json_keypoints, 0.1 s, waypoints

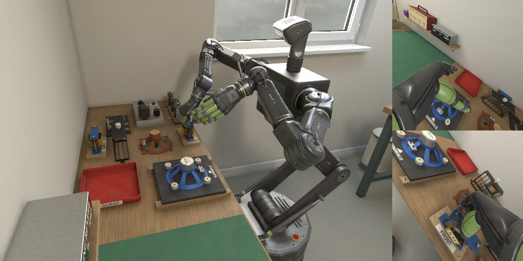R 460 -117 88, -1 0 -100, 90 44 -1, 0, tips 17 38 106, 19 56 108, 7 45 63, -10 42 56, -22 42 51. L 499 173 322, 66 -51 -56, -61 -79 1, 96, tips 15 12 123, 21 -106 124, 4 -106 125, -13 -107 122, -28 -104 102. Base. Camera 751 971 698, -25 -84 -49, -96 28 2
{"right": {"points": [461.4, -117.1, 208.1, 451.4, -121.5, 88.2, 469.3, -112.6, 88.0], "thumb": [17.3, 37.9, 106.2], "index": [18.9, 56.5, 108.4], "middle": [6.7, 44.7, 62.9], "ring": [-10.1, 42.3, 55.9], "little": [-22.1, 41.7, 50.7]}, "left": {"points": [420.1, 233.9, 388.6, 463.8, 127.0, 322.2, 534.2, 219.1, 321.3], "thumb": [15.0, 12.0, 123.1], "index": [21.1, -105.6, 124.2], "middle": [4.0, -106.2, 125.3], "ring": [-12.6, -106.9, 121.5], "little": [-28.2, -104.4, 102.2]}, "base": [0.0, 0.0, 0.000]}

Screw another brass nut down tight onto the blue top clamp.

{"right": {"points": [458.4, -118.1, 208.1, 448.0, -117.1, 88.2, 467.8, -119.7, 88.1], "thumb": [19.7, 56.3, 93.8], "index": [22.6, 37.3, 94.8], "middle": [6.7, 44.7, 62.8], "ring": [-10.1, 43.3, 56.0], "little": [-21.7, 41.7, 50.6]}, "left": {"points": [420.1, 234.4, 388.2, 463.9, 127.5, 321.9, 534.3, 219.7, 321.1]}, "base": [0.7, 0.1, 0.000]}
